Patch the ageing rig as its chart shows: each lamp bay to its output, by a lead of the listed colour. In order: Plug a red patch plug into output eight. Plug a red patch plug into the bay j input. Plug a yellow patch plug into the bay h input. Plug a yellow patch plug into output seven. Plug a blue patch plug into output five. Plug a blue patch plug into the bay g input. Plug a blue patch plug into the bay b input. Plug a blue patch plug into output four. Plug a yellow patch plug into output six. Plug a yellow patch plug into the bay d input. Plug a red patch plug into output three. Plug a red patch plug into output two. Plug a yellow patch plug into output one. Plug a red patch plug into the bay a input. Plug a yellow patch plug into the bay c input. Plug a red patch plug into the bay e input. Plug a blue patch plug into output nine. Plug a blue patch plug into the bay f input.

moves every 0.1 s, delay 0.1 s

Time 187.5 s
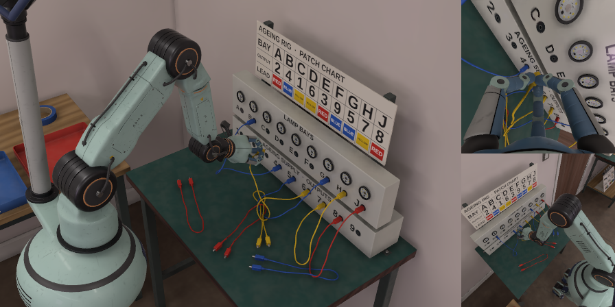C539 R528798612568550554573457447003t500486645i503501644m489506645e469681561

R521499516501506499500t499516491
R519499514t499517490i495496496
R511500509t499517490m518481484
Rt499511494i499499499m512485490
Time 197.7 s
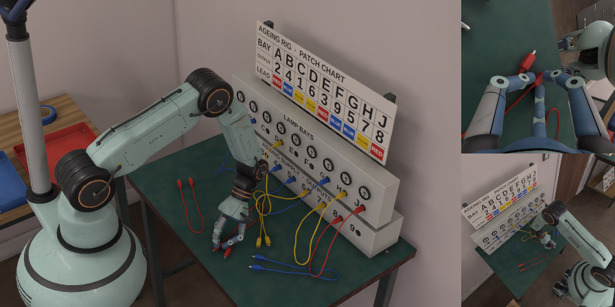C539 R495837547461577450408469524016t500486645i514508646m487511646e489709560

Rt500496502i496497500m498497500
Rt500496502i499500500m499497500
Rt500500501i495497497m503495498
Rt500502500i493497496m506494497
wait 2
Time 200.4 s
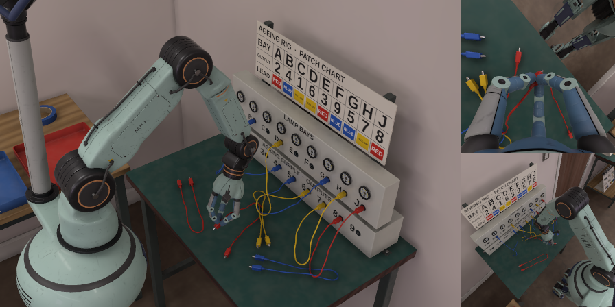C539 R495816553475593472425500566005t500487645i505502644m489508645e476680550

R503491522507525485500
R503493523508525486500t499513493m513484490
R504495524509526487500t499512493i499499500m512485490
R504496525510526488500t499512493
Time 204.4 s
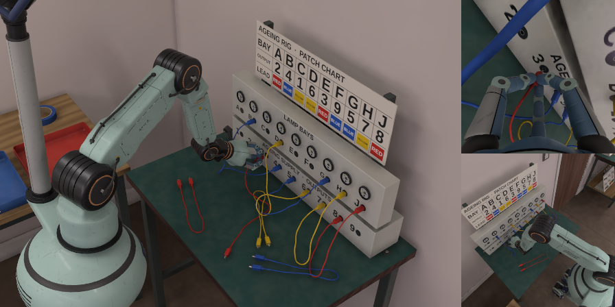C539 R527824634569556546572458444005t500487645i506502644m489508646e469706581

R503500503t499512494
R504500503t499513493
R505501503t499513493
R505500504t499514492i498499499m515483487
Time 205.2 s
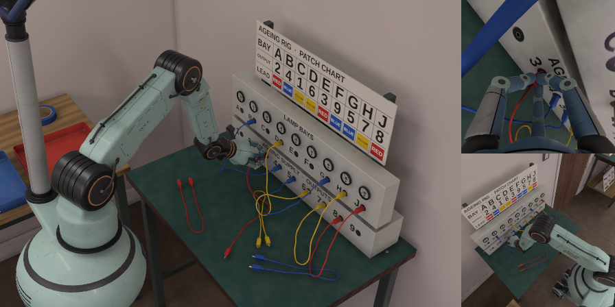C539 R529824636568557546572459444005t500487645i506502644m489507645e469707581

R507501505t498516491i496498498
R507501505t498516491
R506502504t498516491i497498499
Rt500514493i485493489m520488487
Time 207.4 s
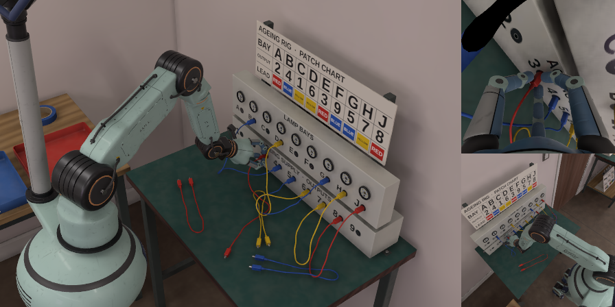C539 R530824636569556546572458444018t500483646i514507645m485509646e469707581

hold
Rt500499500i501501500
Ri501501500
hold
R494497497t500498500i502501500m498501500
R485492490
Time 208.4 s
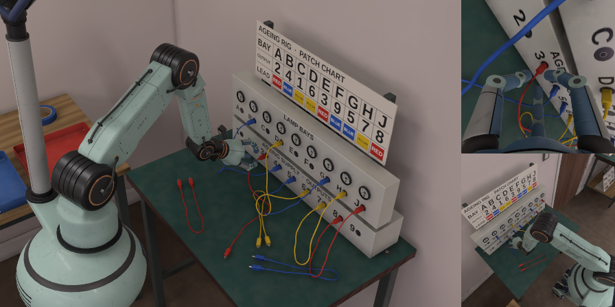C539 R521820630565557549575458450025t500479646i517510646m482510646e467700579

R464493475492477504500
R458495471491474504500
R453498470491472505500
R452501472492472506500
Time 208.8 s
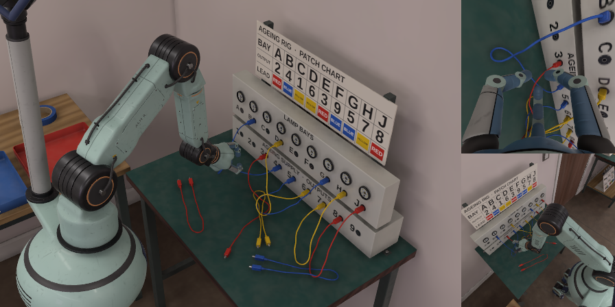C539 R505817620544566560589458481025t500479646i518510646m482510646e468689570

R453504475494471506500
R454509478494470505500
R461513486495472504500
R469516494497474504500
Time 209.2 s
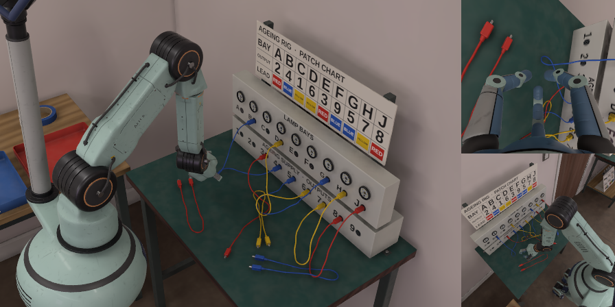C539 R483818610512575565590464524025t500479646i518510646m482510646e471684563

R479518503498478502500
R488521510499483501500
R494517511500489500500
hold
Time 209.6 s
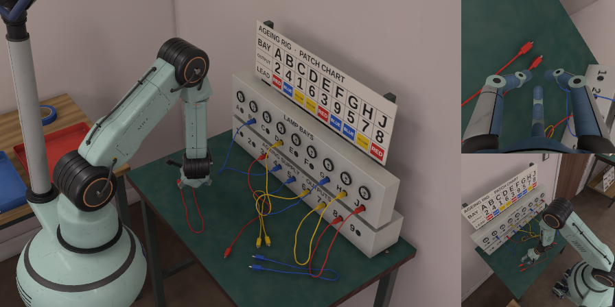C539 R472826610489577563579468552025t500479646i518510646m482510646e474691565

R500501501
hold
hold
R498511508
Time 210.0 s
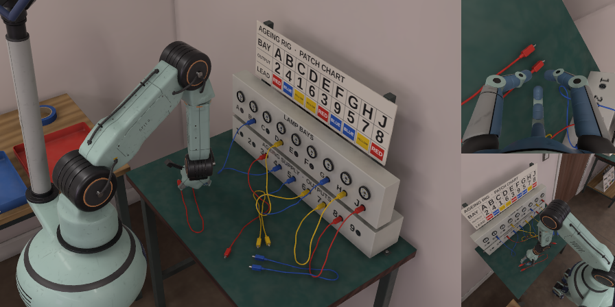C539 R472828612487577563577468555025t500479646i518510646m482510646e475693566

R495520515
R494519517
R496514515
R498510510
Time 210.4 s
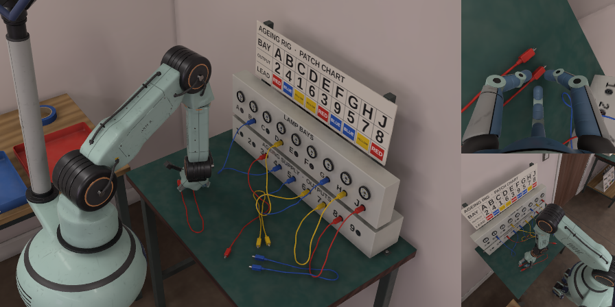C539 R470834617487577563577468556025t500479646i518510646m482510646e475699572

R499508505
R500508503i499499500
R501508504t500500501i495497498m503497499
Rt500503500i491495496m507494497
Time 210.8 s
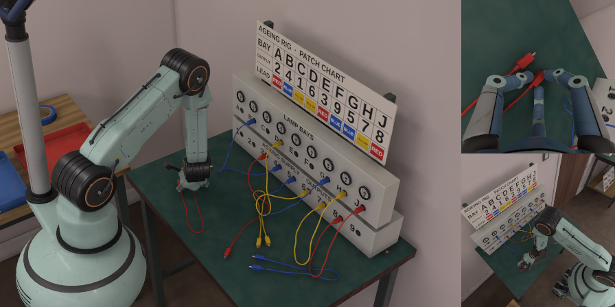C539 R469837619486577563577468556022t500483644i517510646m483512645e474701574

Rt500504499i490494495m508493496
hold
Rt500502500m505496497
hold
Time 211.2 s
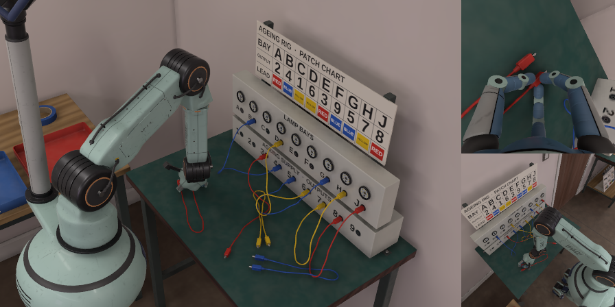C539 R469837619486577563577468556011t500486643i511506643m488508644e474702574

hold
R502502503
R502499502
R501494502
R500489501t500503499i497499499m505495497
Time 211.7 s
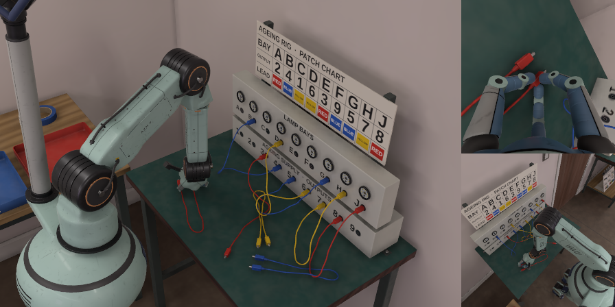C539 R470837619487577563577468556010t500486643i509505642m488508644e474702574

R500485500t500502500i503502502m502497499
R500483500
R500489500
Rt500501500i501501501m499498501
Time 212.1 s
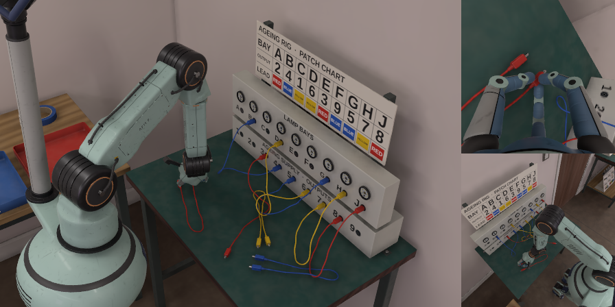C539 R470831620487577563577468555011t500485645i509505643m488508644e472696572

hold
Rm500498500
Rm502498499
R499497499t500503499i498499499m504497498
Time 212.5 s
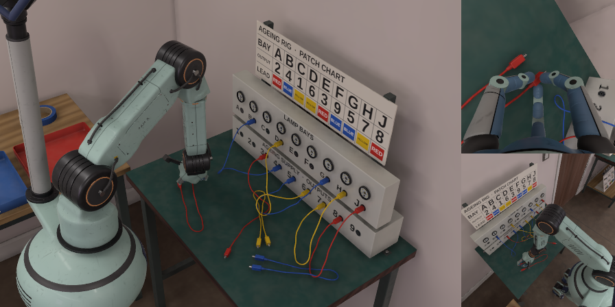C539 R470830620487577563577468555013t500485645i511506644m486508645e472695572

R496486497t500505498i495497498m507496497
R493473497t500505498i495497498
R491467501502501500500t500506498m506495497
R491468507504503499500t500507497i497498498m507494496
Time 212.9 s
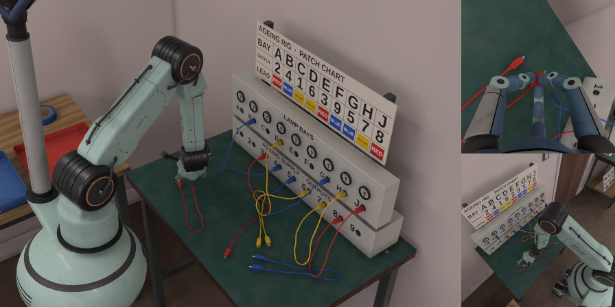C539 R468824619487577563577468555008t500486645i507504643m488508645e469689569

R501479516505511499500t500508496i496498498m509492495
R512491525505519500500t500509495i494497497m511490493
R523499533506524499500t500510495i494497497m512490492
R531504536507526498500t500512493i494496496m514488490
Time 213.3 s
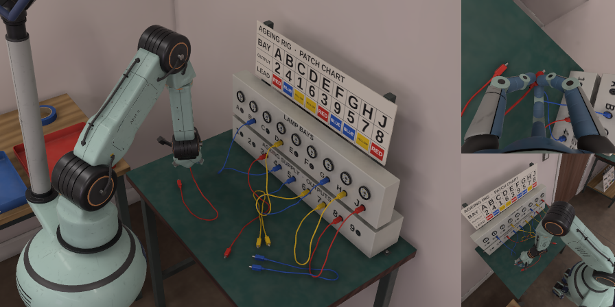C539 R469814626498573569584464540006t500487644i505503642m489508645e462683569

R536508536508528498500t500513493i493496496m516487489
R539510534509529497500t500514492i492495495m517486488
R540512530508528497500i492496495
R541512527508528496500
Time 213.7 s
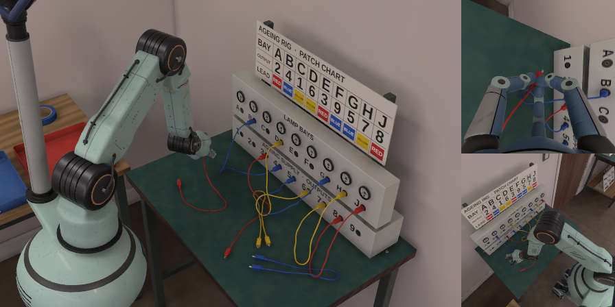C539 R485817641529564571591459500004t500488644i504502641m489508645e459691579

R537511521507525496500
R535510515507522497500i493497496
R533508507505516498500t500513493i489494492m518488488
R531506501503510499500
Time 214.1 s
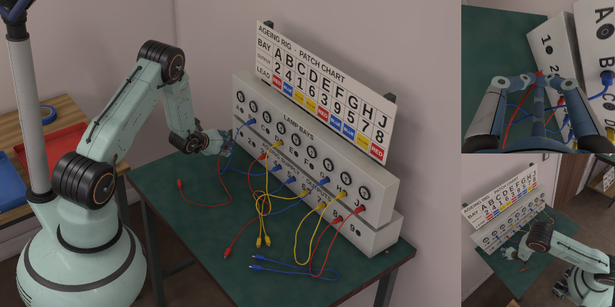C539 R503821650556555562583457463004t500488644i504502641m489508645e458703587

R527505498502505499500
R521503496501502499500t500510495i493496495m514489491
R512502497t500508496i496498497m511491493
hold
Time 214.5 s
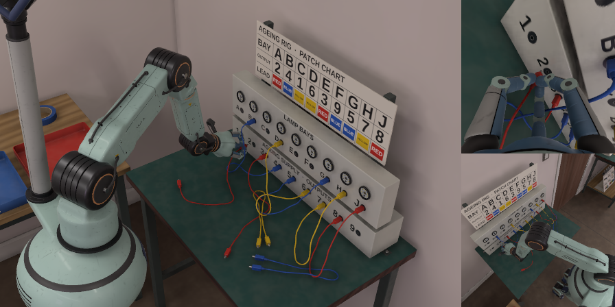C539 R515823649562553558578458454004t500488644i503502641m490509645e462708587

R500500500
hold
R500500500500501500500
R501500501501507498500
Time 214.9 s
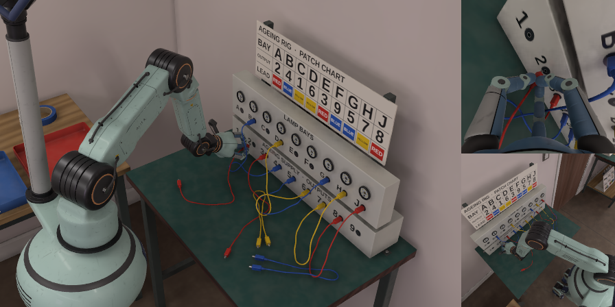C539 R515824649563553558578458454004t500487644i503502641m490509645e463708587

R502501502502512497500
R501501502502509497500t500509496i494497497m512490492
R502501502501504499500t500511495i493496496m514489491
R503500502t500509496i495497497m511490493
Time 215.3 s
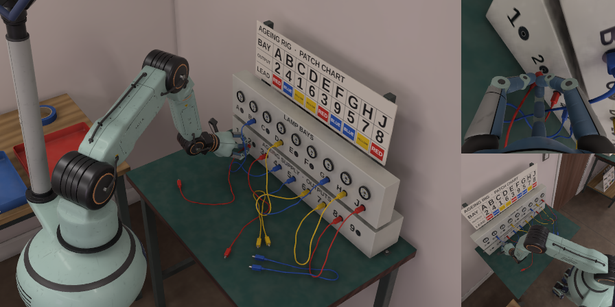C539 R516824650571549551571456444004t500487645i503502641m490509645e460711590

R503500502i495497497
R503500502m512490493
R504500503
R505500503
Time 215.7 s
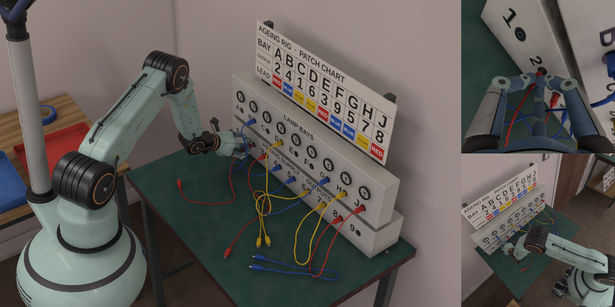C539 R518824650571549550570456444004t500487645i503502641m490509645e460711590

R506501504t500511495i493496496m514489491
R506501504t500513493i492495494m516488489
R506501504t500515492i490494493m518487487
R506501505
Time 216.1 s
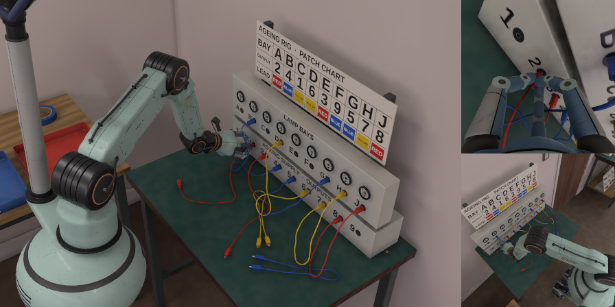C539 R519824651571550550570456444003t500487645i502501641m489508645e460712590

R506501505
R507501505
R507502505
R507502505
